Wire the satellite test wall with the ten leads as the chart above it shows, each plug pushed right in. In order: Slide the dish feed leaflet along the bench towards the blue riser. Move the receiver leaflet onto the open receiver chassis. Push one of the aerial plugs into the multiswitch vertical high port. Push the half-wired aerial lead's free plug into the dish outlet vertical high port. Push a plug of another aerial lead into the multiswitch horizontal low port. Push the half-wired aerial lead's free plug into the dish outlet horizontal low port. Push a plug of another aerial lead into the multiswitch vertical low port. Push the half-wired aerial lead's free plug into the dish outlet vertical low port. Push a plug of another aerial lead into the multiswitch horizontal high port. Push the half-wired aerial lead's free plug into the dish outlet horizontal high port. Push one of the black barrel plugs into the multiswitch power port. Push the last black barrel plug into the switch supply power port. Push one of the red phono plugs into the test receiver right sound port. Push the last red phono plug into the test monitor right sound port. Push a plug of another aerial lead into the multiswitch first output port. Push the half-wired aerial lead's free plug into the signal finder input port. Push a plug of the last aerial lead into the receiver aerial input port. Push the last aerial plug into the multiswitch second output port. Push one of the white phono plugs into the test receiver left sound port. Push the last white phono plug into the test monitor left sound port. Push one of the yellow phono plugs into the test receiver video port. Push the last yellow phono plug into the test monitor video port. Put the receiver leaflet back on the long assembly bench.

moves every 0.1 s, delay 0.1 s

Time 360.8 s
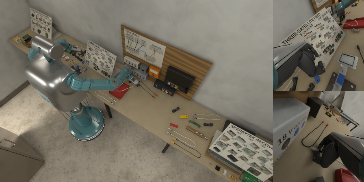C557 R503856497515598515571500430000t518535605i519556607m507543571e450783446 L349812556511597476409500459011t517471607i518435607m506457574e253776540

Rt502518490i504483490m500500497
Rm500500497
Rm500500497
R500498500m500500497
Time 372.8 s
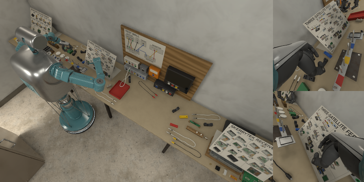C557 R398811524474596500502500600011t518529607i517566608m507543574e428760429 L313812579511597476409500459011t517471607i518435607m506457574e216775563

hold
hold
hold
hold
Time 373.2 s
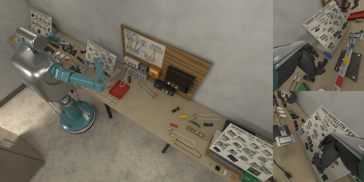C557 R398811524474596500502500600011t518529607i517566608m507543574e429760429 L313812579511597476409500459011t517471607i518435607m506457574e217775563

L506504505500499500500t500502500i500498500
L512509511499497500500t499508501i499493500
L521515520499495499500t498511501i498488500
L530520527499493499500t497513506i498484507
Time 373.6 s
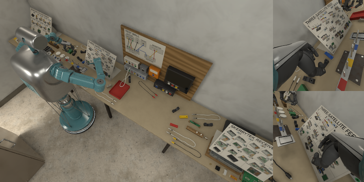C557 R398811524474596500502500600011t518529607i517566608m507543574e429760429 L317814582511596476410500456017t517475607i517430608m506457574e219778563

L536524532498491499500t497515512i498487512
L539527535498490499500i499492511
L540528536499490499500i500495507
L540528536499491498500i500498502
